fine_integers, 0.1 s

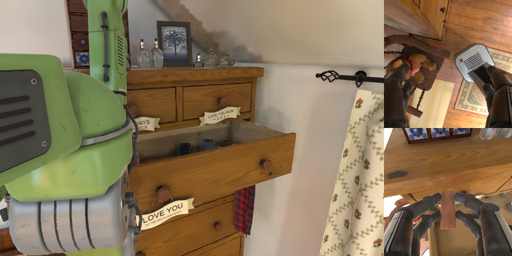R 550 53 1562, 63 42 -65, 56 -83 0, 17, tips 19 -17 146, 18 17 146, -18 20 148, -18 -20 148. L 335 210 1087, 10 -6 -99, -56 -83 -1, 126, tips 18 74 147, 18 -74 147, -18 -74 147, -18 74 147. Camera -129 -388 1608, 93 25 -28, 26 -96 1
54963,5309,156208,-25373,-7757,-11674,1740,1878,-1661,14644,1842,1679,14638,-1842,1978,14777,-1842,-2021,14785,33513,21050,108697,29722,-9151,1704,12610,1842,7401,14657,1842,-7407,14654,-1842,-7407,14654,-1842,7409,14653

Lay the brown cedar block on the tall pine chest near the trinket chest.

56401,7743,160380,-25219,-7355,-12272,1764,1875,-1682,14651,1842,1694,14630,-1842,1078,14477,-1842,-1128,14485,33526,21048,108681,29711,-9148,1700,12610,1842,7401,14657,1842,-7408,14653,-1842,-7408,14653,-1842,7409,14653
